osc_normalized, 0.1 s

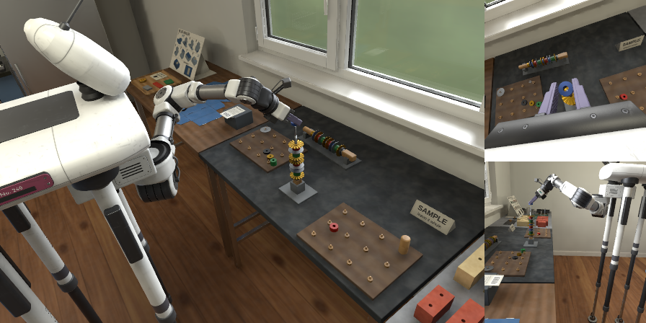R 734 6 322, 71 1 -71, 1 -100 0, 27. Base. Camera 167 -838 902, 31 75 -58, 88 -47 -13

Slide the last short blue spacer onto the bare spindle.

[0.000, 0.000, -0.032, 0.000, 0.000, 0.000, 0.62, 0.000, 0.000, 0.000]
